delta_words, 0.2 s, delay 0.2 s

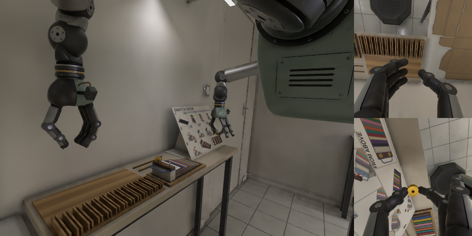R 245 215 1002, 1 100 0, 66 0 -75, 18, tips 0 -19 144, 23 87 141, 0 17 146, -23 79 145. L -247 125 417, 1 100 0, -63 0 -78, 21, tips 0 20 144, 23 -19 147, 0 -19 147, -23 -18 146. Base. Camera 1166, 1 14 99, 100 -5 0

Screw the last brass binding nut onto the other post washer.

R left 27 near 36 ccw 18 close 15t500522489i500502499m500466482r500500500 L right 0 tipaway 0 open 1t500500500i500500500m500500500r500500500 B500500500
